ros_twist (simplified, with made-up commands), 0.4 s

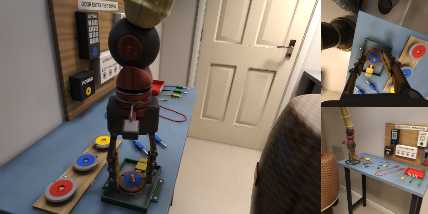R 458 157 41, 0 0 -100, 87 50 0, 59. Camera 286 455 372, 33 -84 -43, -91 -40 7

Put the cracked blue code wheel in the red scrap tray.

twist: {linear: {x: 0.001, y: 0.000, z: 0.000}, angular: {x: 0.02, y: -0.02, z: 0.00}}
gripper: {position: 0.049}
